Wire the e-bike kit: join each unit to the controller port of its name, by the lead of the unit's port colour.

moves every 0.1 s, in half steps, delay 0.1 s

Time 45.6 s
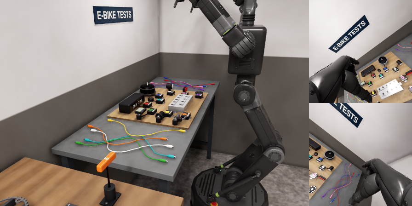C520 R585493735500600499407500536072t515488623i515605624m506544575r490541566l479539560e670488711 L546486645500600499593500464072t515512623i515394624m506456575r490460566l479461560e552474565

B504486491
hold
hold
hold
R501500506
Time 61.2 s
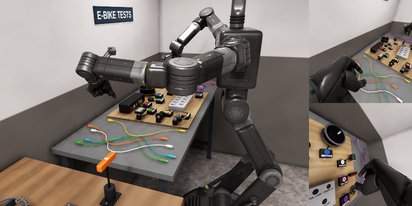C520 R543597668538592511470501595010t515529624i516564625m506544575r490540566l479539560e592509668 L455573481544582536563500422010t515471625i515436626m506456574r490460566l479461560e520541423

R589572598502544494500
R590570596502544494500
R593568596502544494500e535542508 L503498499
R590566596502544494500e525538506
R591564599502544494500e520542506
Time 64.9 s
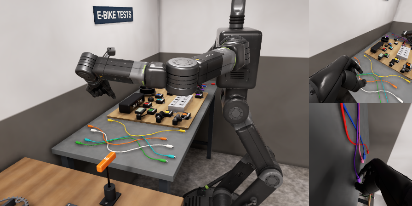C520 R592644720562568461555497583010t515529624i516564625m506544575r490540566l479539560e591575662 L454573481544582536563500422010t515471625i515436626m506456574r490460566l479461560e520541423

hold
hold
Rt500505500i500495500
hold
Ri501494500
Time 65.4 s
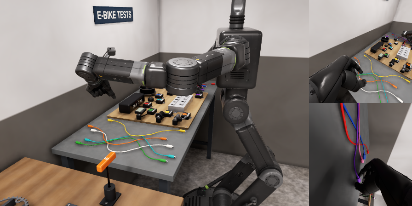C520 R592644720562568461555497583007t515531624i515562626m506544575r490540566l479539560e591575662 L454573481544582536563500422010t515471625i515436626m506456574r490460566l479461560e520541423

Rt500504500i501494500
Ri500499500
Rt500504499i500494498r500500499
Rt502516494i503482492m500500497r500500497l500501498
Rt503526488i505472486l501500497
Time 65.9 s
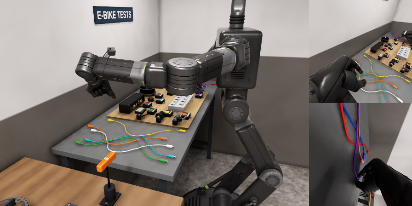C520 R592644720562568461555497583002t515534624i516558626m506544574r490540566l479539559e591575662 L454573481544582536563500422010t515471625i515436626m506456574r490460566l479461560e520541423

Rt503529487i506471485m500500497r500500497l501501497
Rm500500497r500500497l501501497
Ri505471485m500500497
Rm500500497r500500497l500500498
Rt504528487m500500497r500500497l500500498
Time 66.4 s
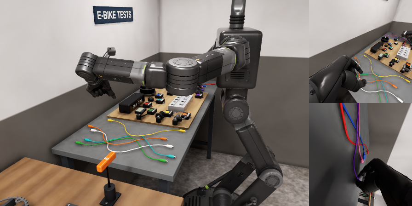C520 R592644720562568461555497583000t515536624i516556625m506544569r490540561l479540555e591575662 L454573481544582536563500422010t515471625i515436626m506456574r490460566l479461560e520541423

hold
Rm500500497r499501497l500501498
hold
Rm500500497l500501498
hold
Rm500501498r500501499l500501499
R501496498
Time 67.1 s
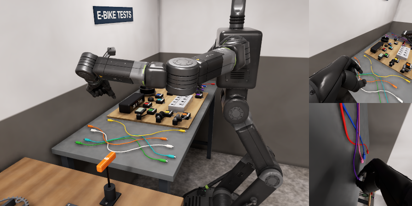C520 R592644720562568461555497583000t515537623i516556625m506545564r490541557l478542551e591575662 L454573481544582536563500422010t515471625i515436626m506456574r490460566l479461560e520541423

R499478497501498503500
R500456496501494506500
R503442492505486510500
R505442484509478515500e597410534
R504442479510472521500e588366537
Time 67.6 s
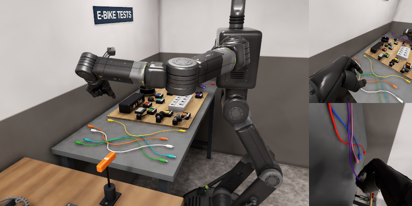C520 R592635719561573469548497588000t515537624i516556625m506545563r490542556l478542551e606565666 L454573481545582536563500422010t515471625i515436626m506456574r490460566l479461560e520541423

R503444473510468525500e554320537
R497448467508464529500e500288529
R497448465507462530500e467280507
R503442462506460535500
R510438462503458540500t505527487r500501499
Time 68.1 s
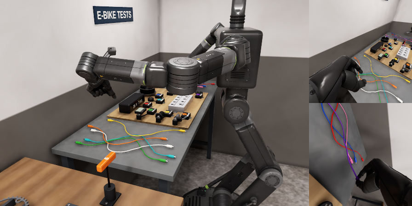C520 R591622712545589495515498599000t515537624i516556625m506545563r490542556l478542551e607519671 L454574481544582536563500422010t515471625i515436626m506456574r490460566l479461560e520541423

R512438460500456540500
R512440460497454541500
R507442459496454540500
R507446459491454540500
R508446458488454540500
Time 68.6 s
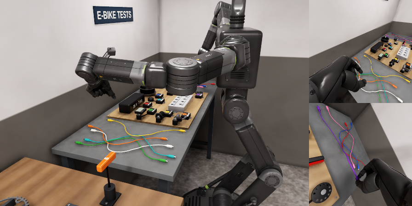C520 R592610704517599504481499598000t516537623i516556625m506545563r490543556l478542551e615491659 L454573481544582536563500422010t515471625i515436626m506456574r490460566l479461560e520541423

R509450456487452539500
R508452455485454538500
R501458453482456536500
R495462452478458538500
R482478446474464540500
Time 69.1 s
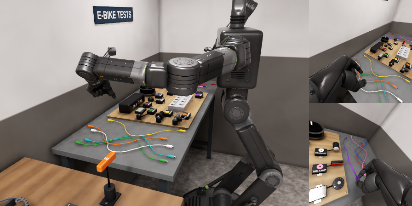C520 R592599693486599491447500585000t516537623i516556625m506545563r490543556l478542551e647492642 L455573481544582536563500422010t515471625i515436626m506456574r490460566l479461560e520541423

R466498438469474544500
R455538437470486540500
R450578441474496533500
R457602453481500521500
R467604469
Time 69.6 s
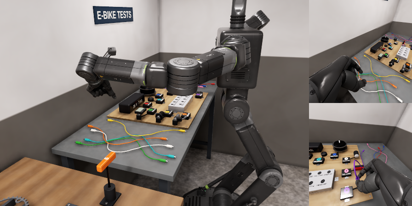C520 R582610677460585467437500578000t516537623i516556625m506545563r490543556l478542551e662517641 L455573481544582536563500422010t515471625i515436626m506456574r490460566l479461560e520541423

R482586484
R489562488500500500500
R494534494
hold
hold
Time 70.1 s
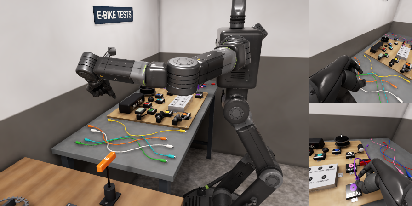C520 R579624675458584466437500578000t516537623i516556625m506545563r490543556l478542551e662530643 L455573481544582536563500422010t515471625i515436626m506456574r490460566l479461560e520541423

R500498500
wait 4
R497500501
hold
hold
R499498502
hold
hold
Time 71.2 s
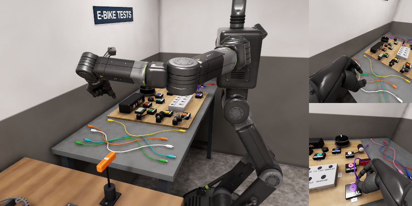C520 R579624675459585466437500578000t516537623i516556625m506545563r490543556l478542551e662530644 L455573481544582536563500422010t515471625i515436626m506456574r490460566l479461560e520541423

hold
R501506491494500510500
R501514484487500520500
R501520479483500527500e524572466 Le500502500
R500520481484500525500 Le501492498
R500520486489500517500
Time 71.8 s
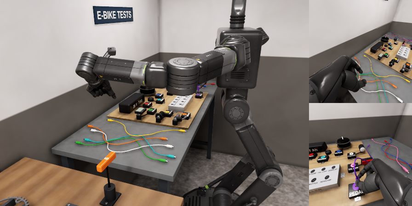C520 R579626672448576460437498578000t516537623i516556625m506545563r490543556l478542551e666541638 L455573481544582536563500422010t515471625i515436626m506456574r490460566l479461560e520541423

R500518493
R498512499
R497510501
R497508501
R497508501
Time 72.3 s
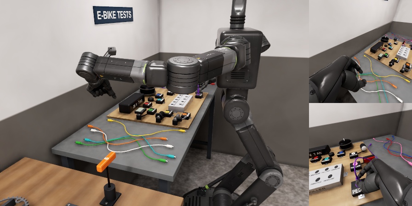C520 R579630671444571457437497578000t516537623i516556625m506545563r490543556l478542551e666546637 L455573481544582536563500422010t515471625i515436626m506456574r490460566l479461560e520540423

hold
hold
R500502500
hold
hold
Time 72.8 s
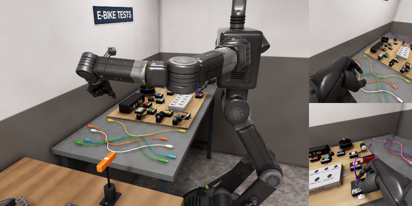C520 R579631671444571457437497578000t517537623i516556625m506545563r490543556l478542551e666546637 L455573481544582536563500422010t515471625i515436626m506456574r490460566l479461560e520540423

R498506499
R499510497
R501514498
R502514497498500499500
hold
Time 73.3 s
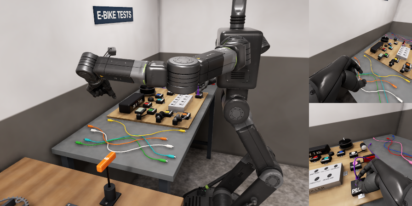C520 R579632670444571457437497578000t517537623i517557625m506545563r490543556l478542551e666548637 L455573481544582536563500422010t515471625i515436626m506456574r490460566l479461560e520540423

hold
R501510498
hold
Rt501523490i505475487
Rt500518492i504480490
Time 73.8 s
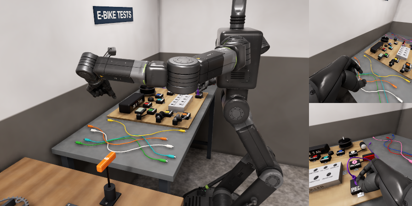C520 R580633670444571457437498578000t518542621i517551623m506545563r490543556l478542551e665548637 L455573481544582536563500422010t515471625i515436626m506456574r490460566l479461560e520540423

Rt497495503i499504502m500498511r500497510l501497509
Rt497499503i499501502
Ri500500501
Rt499504501i500497500
Rt501511496i502488496m500501500r500501500l500500499
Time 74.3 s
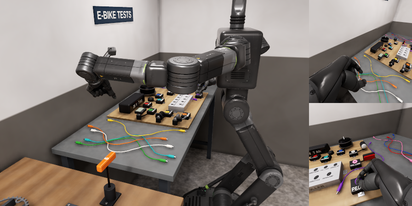C520 R580633670444571457437498578000t515540625i516553626m506543574r490540565l479539559e665548637 L455573481544582536563500422010t515471625i515436626m506456574r490460566l479461560e520540423

Rt502523490i504477490m500500497r500500498l500500497
Rt503524489i505475488r500500497l501500497
Rt501515493i503483493m500500497r500500497l501501497
Rt501506497i501493497m500500497r500500497l501501497
Rt500502499i501496499m500500497r500500497
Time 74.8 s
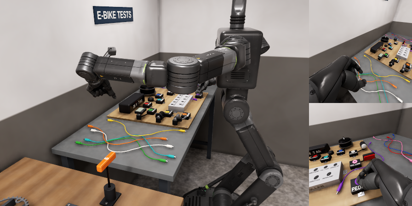C520 R580633670444571457437498578000t515542624i517551626m506544570r490540562l479540556e665548637 L455573481544582536563500422010t515471625i515436626m506456574r490460566l479461560e520540423

Ri501497499m500500497r500500497l500500498
Rm500500497r500501498l500501499
Rt501503498m500500499r500502499
Rt500502499i500501500m500500501r500501501l500500501
Ri500501500m500500504r500500503l500499503
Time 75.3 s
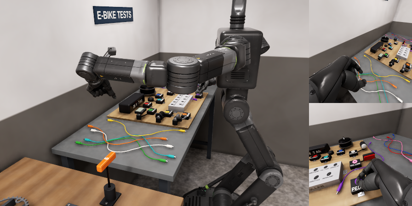C520 R580633670444571457437498578000t514539624i517550625m506544567r490541559l479541554e665548637 L455573481544582536563500422010t515471625i515436626m506456574r490460566l479461560e520540423

Rt500505499i501500500
hold
Rt501504498i500501500r500500501
Rm500500501l500500501
Rr500500501
Rt500506498i500499499
Rm500500499r500500499l500500499
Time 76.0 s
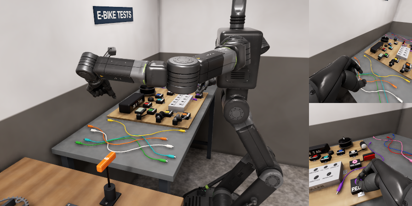C520 R580633670444571457437498578000t514539624i518549625m506544570r490541562l478540556e665548637 L455573481544582536563500422010t515471625i515436626m506456574r490460566l479461560e520540423

Rt500503499i500502500r500500499
Rt500496500i499509502m500500501r500500501l501500501
Rt500489500i498517502m500500503l501499503
Rt500488500i498519501m500500504r500499503
Ri498512499r500500502l500500502
Rt500497500i499504499l500500501
hold
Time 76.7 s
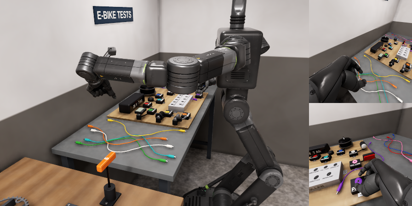C520 R580633670444571457437498578013t514527624i515567626m506544574r490541566l479539560e665548637 L455573481544582536563500422010t515471625i515436626m506456574r490460566l479461560e520540423

hold
Rt501501500
hold
R504486505
R514470511t500501501
R515444524502500497500
R509424534505500492500
R484412540511500486500t500501500
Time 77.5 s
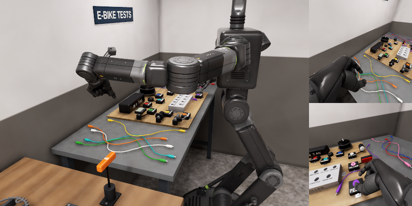C520 R582624674446573458437498578012t515528625i515567626m506544574r490541566l479539560e666539638 L455573481544582536563500422010t515471625i515436626m506456574r490460566l479461560e520540423

R457414541517500480500
R435418539521500475500
R427422539522500474500
R434432532518502476500
R447444527515502481500
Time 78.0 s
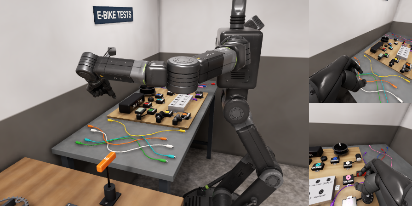C520 R570605684462588471437498578012t515529625i515567626m506544574r490541566l479539560e653513649 L455573481544582536563500422010t515471625i515436626m506456574r490460566l479461560e520540423

R466464516509500489500
R483482508505500496500
R496494502
hold
hold
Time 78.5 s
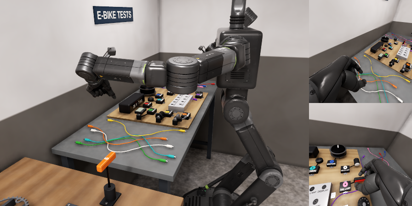C520 R566601687466591475437498578012t515529625i515567626m506544574r490541566l479539560e646506651 L455573481544582536563500422010t515471625i515436626m506456574r490460566l479461560e520540423

hold
hold
B499496500
B497485500
B495470500
B492457499
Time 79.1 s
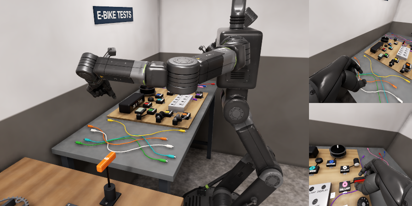C520 R567600688466591475437498578012t515529625i515567626m506544574r490541566l479539560e649506656 L455574482545582537563501422010t515471625i515436626m506456574r490460566l479461560e522540428

B491450499
B490447499
B491450500
B492458499
B495471499
